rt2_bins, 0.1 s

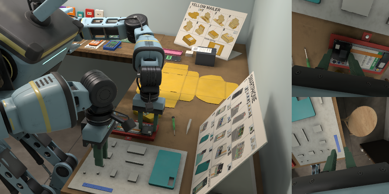R 481 -342 139, 0 0 -100, 0 -100 0, 22. L 530 0 29, 0 -1 -100, -100 0 0, 44. Base. Camera 728 -940 676, -19 86 -48, 97 24 4

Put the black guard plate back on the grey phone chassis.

0 128 128 128 128 128 128 204 128 128 128 128 128 128 118 128 128 128
